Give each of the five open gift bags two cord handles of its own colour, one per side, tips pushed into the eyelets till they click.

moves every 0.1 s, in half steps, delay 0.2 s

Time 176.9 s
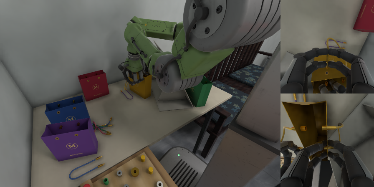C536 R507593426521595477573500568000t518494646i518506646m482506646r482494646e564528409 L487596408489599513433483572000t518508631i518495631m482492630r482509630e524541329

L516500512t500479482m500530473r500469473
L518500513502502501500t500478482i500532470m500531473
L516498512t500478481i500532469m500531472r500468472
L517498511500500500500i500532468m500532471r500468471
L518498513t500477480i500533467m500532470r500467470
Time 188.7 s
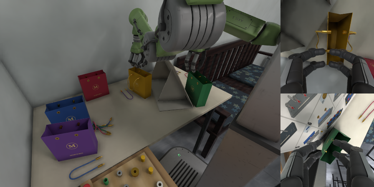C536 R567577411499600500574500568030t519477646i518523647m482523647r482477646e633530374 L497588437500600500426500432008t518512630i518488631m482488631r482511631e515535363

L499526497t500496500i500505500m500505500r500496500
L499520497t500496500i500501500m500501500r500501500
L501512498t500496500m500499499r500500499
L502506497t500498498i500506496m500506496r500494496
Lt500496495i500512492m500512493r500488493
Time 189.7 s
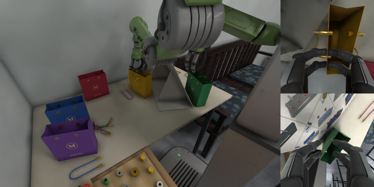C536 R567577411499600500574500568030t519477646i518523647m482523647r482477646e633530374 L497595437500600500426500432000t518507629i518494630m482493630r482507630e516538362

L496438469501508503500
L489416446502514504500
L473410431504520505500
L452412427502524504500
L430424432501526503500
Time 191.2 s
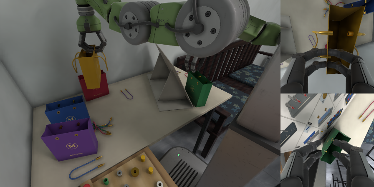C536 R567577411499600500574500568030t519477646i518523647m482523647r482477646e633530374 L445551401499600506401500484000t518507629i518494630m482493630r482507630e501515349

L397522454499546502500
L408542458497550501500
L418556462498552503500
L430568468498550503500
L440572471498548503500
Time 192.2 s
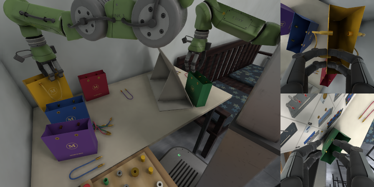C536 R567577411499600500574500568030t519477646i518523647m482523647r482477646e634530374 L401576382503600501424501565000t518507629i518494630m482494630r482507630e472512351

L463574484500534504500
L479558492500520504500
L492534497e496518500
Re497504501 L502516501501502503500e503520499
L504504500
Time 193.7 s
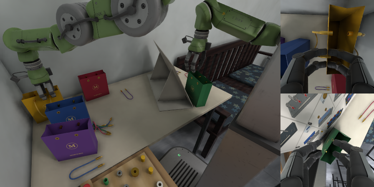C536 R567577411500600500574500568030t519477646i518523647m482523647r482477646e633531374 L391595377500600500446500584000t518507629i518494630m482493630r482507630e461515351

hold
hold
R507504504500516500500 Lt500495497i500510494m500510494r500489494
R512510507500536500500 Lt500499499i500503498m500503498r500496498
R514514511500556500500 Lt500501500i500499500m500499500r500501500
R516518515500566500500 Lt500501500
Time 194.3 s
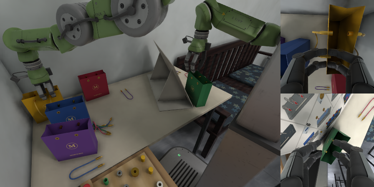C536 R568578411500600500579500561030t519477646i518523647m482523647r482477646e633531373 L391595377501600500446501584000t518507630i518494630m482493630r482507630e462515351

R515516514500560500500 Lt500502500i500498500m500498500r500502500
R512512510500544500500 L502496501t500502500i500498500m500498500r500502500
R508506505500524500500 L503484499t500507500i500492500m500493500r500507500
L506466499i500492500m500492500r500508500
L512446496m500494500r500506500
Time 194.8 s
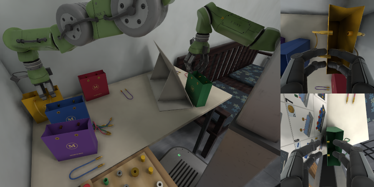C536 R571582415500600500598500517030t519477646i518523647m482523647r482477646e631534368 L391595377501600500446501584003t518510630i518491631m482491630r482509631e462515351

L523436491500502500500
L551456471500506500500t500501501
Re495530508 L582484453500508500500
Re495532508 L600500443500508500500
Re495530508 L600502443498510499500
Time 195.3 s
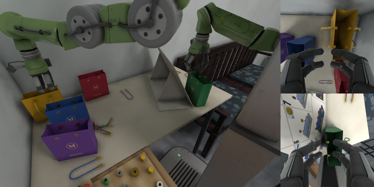C536 R571582415500600500599500516030t519477646i518523647m482523647r482477646e630534368 L399584373499600500448500586017t518516631i518484631m482484630r482516631e469516348

L600504443499510497500
Re496530507 L595504447499510497500
R500500500 L579504453499508497500
L560504465499506497500
L533502481
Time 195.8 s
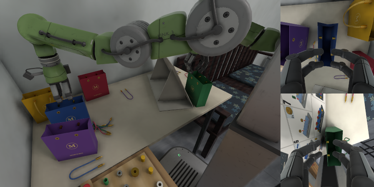C536 R571582415500600500599500516030t519477646i518523647m482523647r482477646e630534368 L424584359499600501456499590017t518517631i518484631m482484630r482516631e496525337

L511502493
L501502498498500499500
hold
hold
hold
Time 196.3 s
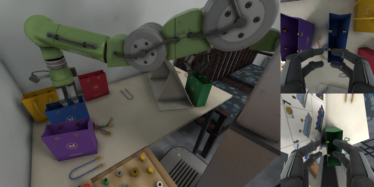C536 R571582415500600500599500516030t519477646i518523647m482523647r482477646e630534368 L430584355499600500458500591017t518517631i518484631m482484630r482516631e504526334

L503498499
hold
R502500501 L502498501
R503500502 L503500502
Re495530504
Re496530507
hold
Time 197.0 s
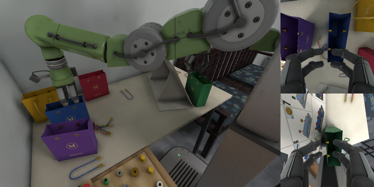C536 R571582415500600500599500516030t519477646i518523647m482523647r482477646e630534367 L430584355500600500458500591017t518517631i518484631m482484630r482516631e504526334

hold
R498506499500498500500t500505500i500495500m500495500r500505500 L500504500t500494500i500505500m500505500r500495500
R497514498500496500500 L497512501500498500500
R496522500500496500500t500505500i500495500m500495500r500505500 L496524500i500505500m500505500r500495500
R496528500500496500500t500505500i500495500m500495500r500505500 L496530500t500496500i500505500m500505500r500495500
R498530499t500505500i500495500m500495500r500505500 L498534499i500505500m500505500r500495500
R501528498t500505500i500495500m500495500r500505500 L502532501t500496500i500505500m500505500r500495500
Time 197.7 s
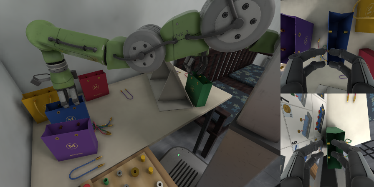C536 R570586415500600500598500519020t519482646i518518647m482518647r482482646e630535368 L429588355500600500457500590006t518511631i518489631m482489631r482511631e504527334

R501524498t500505500i500495500m500495500r500505500 L502524501t500496500i500505500m500505500r500495500
R500518500t500505500i500495500m500495500r500505500 L501518498t500499499i500502499m500502499r500498499
Rt500505500i500495500m500495500r500505500e500522504 L503512499t500497496i500507495m500507495r500493495
R500502500t500505500i500495500m500495500r500505500e501522503 L503508499t500493494i500512491m500512491r500488491e503502499
Rt500505500i500495500m500495500r500505500 Lt500492494i500513491m500513491r500487491
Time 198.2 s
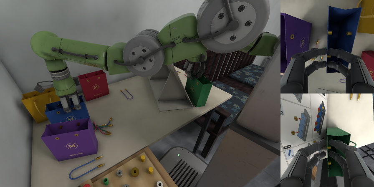C536 R570592415500600500598500519004t519490646i518511647m482510647r482489647e631537368 L429595355500600500457500590000t518507631i518493631m482493631r482507631e503530334

Rt500501499i500498499m500498499r500501499 Lm500513492r500487492
Rt500506497i500490495m500490495r500509496 Lt500493496i500512493
Rt500512493i500482490m500482490r500517490 L503500499
Rt500515492i500478488m500478488r500522488 L503488499
R501498498 L503472502
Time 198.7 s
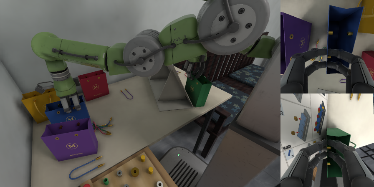C536 R570592415500600500598500519000t519494646i518507646m482507646r482493646e631540369 L429595355500600500457500590000t518507629i518494629m482493629r482507630e503530334

R503490499r500520489 L514456519499506497500
R504480498m500480489 L529452540498516496500
R507472488500506500500 L548464566497526493500
R512470481500514500500 L566478587495534492500
R513476480500514500500 L576486593494538491500
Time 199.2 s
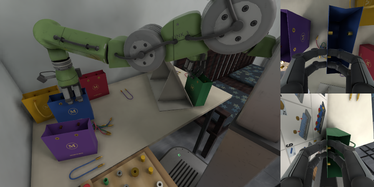C536 R570589414500600500598500519000t519494646i518507646m482506646r482494646e631539368 L433586361501600499464502593000t518507630i518494630m482493630r482507630e504527335

R509482482500512500500 L581488589495542492500
L590490583497548493500
R502498497 L595490574498552496500
R501500498 L601492564501554498500
L605496559503556499500
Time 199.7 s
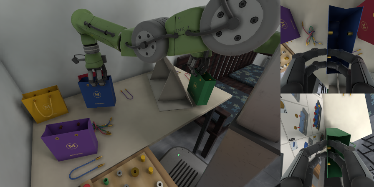C536 R572585410500600500600500509000t519494646i518507646m482506646r482494646e636537370 L455583385505600492503508600000t518507630i518494630m482493630r482507630e509524339

L601502557506556499500
L592508556507552500500
L586512555509548501500
L580516553510546499500
L574520552508544498500
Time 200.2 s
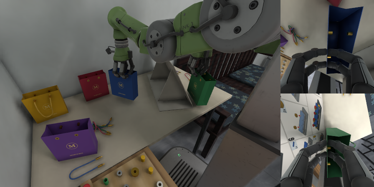C536 R572585410500600500600500509000t519494646i518507646m482506646r482494646e636537369 L481584400500600493551506586000t518507630i518494630m482493630r482507630e518524338

L570526547508540498500
L546534532508528498500
L522542514
L505538503504504498500
L500528500
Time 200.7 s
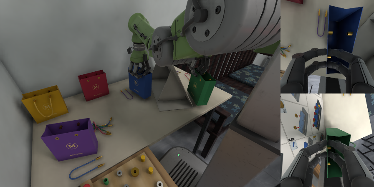C536 R572585410500600500600500509000t519494646i518507646m482506646r482494646e636537369 L498591412499600499576501565000t518507630i518494630m482493630r482507630e521527339

hold
L498506499
hold
hold
hold
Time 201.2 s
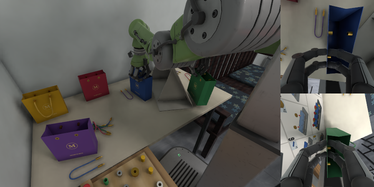C536 R572585410499600500600500509000t519494646i518507646m482506646r482494646e636537369 L498595412500600500577500564000t518507629i518494630m482493630r482507630e521530339

hold
R497500501
hold
hold
R498500499
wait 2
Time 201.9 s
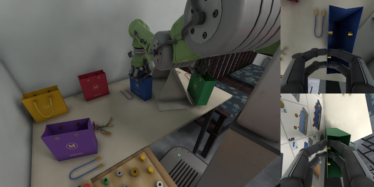C536 R572585410499600500600500509000t519494646i518507646m482506646r482494646e636537370 L498595412500600500577500564000t518507629i518494630m482493630r482507630e521530338

L500500500
hold
hold
L498500499
L500500500
Lt500494497i500513492r500486491
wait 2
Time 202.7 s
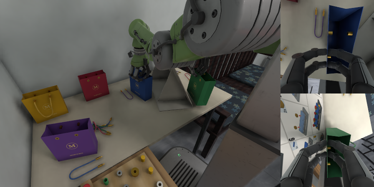C536 R572585410500600500600500509000t519494646i518507646m482506646r482494646e636537370 L498595412500600500577500564000t518507630i518494630m482493630r482507630e521530339

hold
Lt500497498i500507496m500508495r500492495
Lt500499500i500501500m500501500r500499500
Lt500501500i500499500m500499500r500501500
Lt500502500i500498500m500498500r500502500
Lt500502500i500498500m500498500r500502500
Lt500503500i500497500m500497500r500503500
Lt500507500i500492500m500493500r500507500
Lm500493500
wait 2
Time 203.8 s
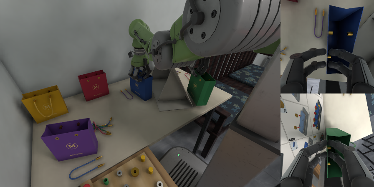C536 R572585410500600500600500509000t519494646i518507646m482506646r482494646e636537370 L498595412500600500577500564007t518512630i518489630m482489630r482511630e521530339

Lr500501501
hold
Lt500500501
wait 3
L499492497
L499476497
L494456494499498502500e501492498
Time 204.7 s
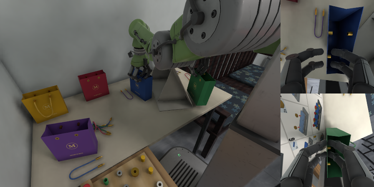C536 R572585410500600500600500509000t519494646i518507646m482506646r482494646e636537370 L498595412500600500577500564016t518516631i518484630m482484630r482516631e521530339

L488436485496496502500e499494497
L471434467491492506500e499496494
L447448442487486513500e500498488
Rt500514492r500519490 L429464422482482517500e501498484
L421470415479480518500e500496486
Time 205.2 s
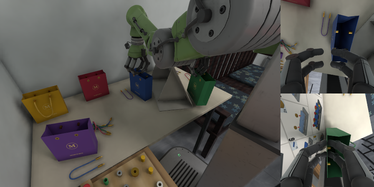C536 R572585410499600500600500509000t519494646i518507646m482506646r482494646e636537370 L494581407496600497574505567016t518516631i518484630m482484630r482516631e521528337

L419470415478480517500e497494493
L418472417476478516500e494492498
L414474422476474516500e487488509
L407474427476470516500e478486519
L400482441479462510500e459488538
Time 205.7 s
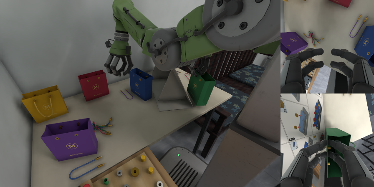C536 R572585410499600500600500509000t519495645i518507646m482506646r482494646e636537370 L472573385485596478557527577016t518516631i518484630m482484630r482516631e521527334

L392496465485446505500e432488559
L397510465496438502500e426492546
L415524437514444500500e452506501
L438534404527452498500e484518462
L459536386532460501500
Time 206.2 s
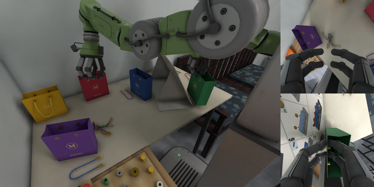C536 R572585410500600500600500509000t519495645i518507646m482506646r482494646e636537370 L446572372495593463518538591016t518516631i518484630m482484630r482516631e507524344

L472534380531468503500
L476534381530472505500
L479530395527476505500
L483524416520480506500
L489518443513488506500
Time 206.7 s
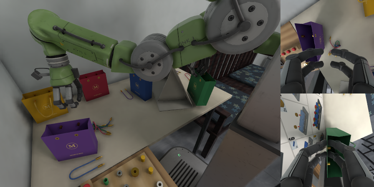C536 R572585410499600500600501509000t519495645i518507646m482506646r482494646e636538370 L436582342502600491486509599016t518516631i518484630m482484630r482516631e508532332

L494508475505494503500
hold
hold
hold
hold
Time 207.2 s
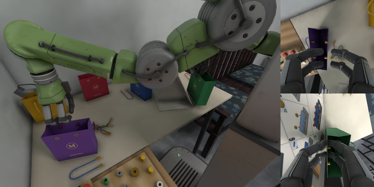C536 R572585410500600500600500509000t519495645i518507646m482506646r482494646e636538370 L434585333500600500478500598016t518516631i518484630m482484630r482516631e509535329

hold
L500500500
hold
L500500500
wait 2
B497500500
B486500500
B471500500
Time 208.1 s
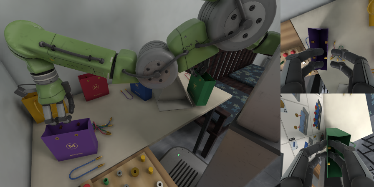C536 R572585410500600500600500509000t519495645i518507646m482506646r482494646e636538370 L433585333500600499478501598016t518516631i518484630m482484630r482516631e509535329

B462499499
B464499499
L509494494502500501500 B475500500
hold
hold
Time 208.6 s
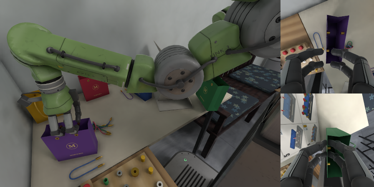C536 R584584398499600501600501509000t519495645i518507646m482506646r482494646e646537360 L445584321500600500478500598016t518516631i518484630m482484630r482516631e519535319

hold
R491500511
hold
L512494489
hold
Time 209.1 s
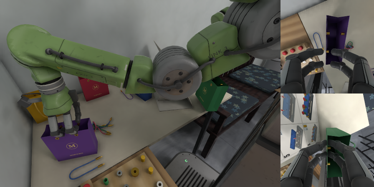C536 R581585399500600500600500509000t519495645i518507646m482506646r482494646e646538358 L443585322501600499479501598016t518516631i518484630m482484630r482516631e520535317

hold
hold
hold
hold
hold
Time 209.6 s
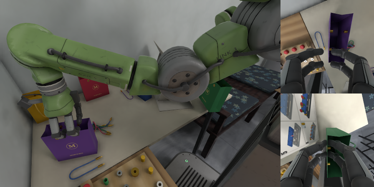C536 R583584398499600500600501509000t519495645i518507646m482506646r482494646e647538358 L445585321500600500479500598016t518516631i518484630m482484630r482516631e520535317

hold
hold
hold
hold
hold
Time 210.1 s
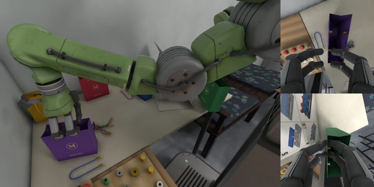C536 R583585398500600500600500509000t519495645i518507646m482506646r482494646e647538358 L444585321500600500479501598016t518516631i518484630m482484630r482516631e520535317

hold
hold
hold
hold
hold
hold
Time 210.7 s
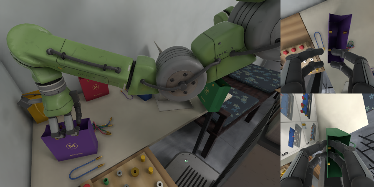C536 R583585398500600500600500509000t519495645i518507646m482506646r482494646e647538358 L444585321500600499479501598016t518516631i518484630m482484630r482516631e520535317

L503498499
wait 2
L500500500
hold
L500502500t500495500i500504501m500504501r500495500
R503500499 L500508500
L500518500t500495499i500505500m500505500r500495499
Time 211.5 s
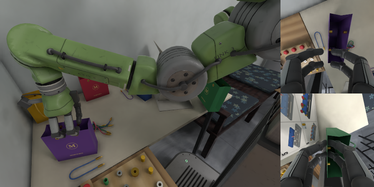C536 R583585398500600500600500509000t519495645i518507646m482506646r482494646e647538358 L445585321500600499479501598016t518516631i518484630m482484630r482516631e520535317

L502526501502500501500t500496500i500505500m500505500r500495500
L502532504i500505500m500505500r500495500
L502532501t500497500i500505500m500505500r500495500
R498498489500504500500 L500528500t500496500i500505500m500505500r500495500
R489496472500510500500 L503526499t500496500i500502500m500502500
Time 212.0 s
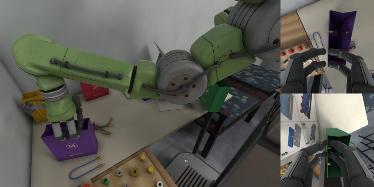C536 R583585398500600500600500509000t519495645i518507646m482506646r482494646e647537358 L445590321500600500479500598003t518509631i518490631m482490631r482509631e521538317

R479494451500516500500 L504524500t500500499i500502499m500503498r500501502
R468494435500524500500 L504520500t500499498i500505497m500506496r500498500
R457494426498532499500 L502516501r500498499
R447494426498536499500 Li500504498
R438496430498540499500 Lt500498499i500505498m500506498r500496499
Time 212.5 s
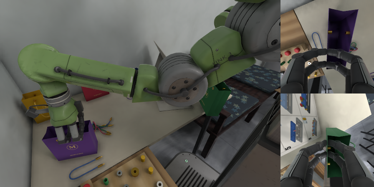C536 R579584388500600501600501497000t519495645i518507646m482506646r482494646e653539374 L445594321500600500478500598000t518507630i518494630m482493630r482504628e521539317

R429498433497542501500e408526529 Lt500497498i500506497m500507497
R422498436497544501500 L501500498r500494498
R420498440497544501500 L498486499t500496498i500507496m500508496r500493497
R418500446499544502500 L484474514500496500500i500508496m500509495r500492496
R416500456500542500500 L462474538500488500500t500495497i500509495m500510494r500491495
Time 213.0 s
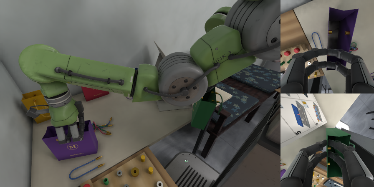C536 R563583370500600501592500461000t519495645i518507646m482506646r482494646e632547389 L445594321500600500479500598000t518507630i518494630m482494630r482505629e521539317

R413500466499540502500 L445480557500484500500m500511493r500490494
R409500475499538502500 L434490567500482500500t500494496i500510493m500512492
R406502483499536502500 L430496569500480500500t500493496i500511493m500513492r500489493
R406502488499534502500 L430498569501480503500i500512493m500513491r500488492
R409504494499532502500 L430498569501480503500t501492495i500512492m500514490r500487491
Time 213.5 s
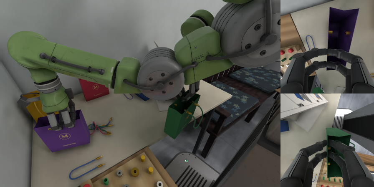C536 R539584359501600501571500429000t519495645i518507646m482506646r482494646e607549382 L433590332501600500468500595000t518507630i518494630m482493630r482505629e509536320

R412506504499528502500 L432498570502480501500
R420514513499522502500 L438502565501480503500
R435526520499514502500 L449516555501484503500
R457532520500508504500 L465526540501488503500
R481530512 L487526518
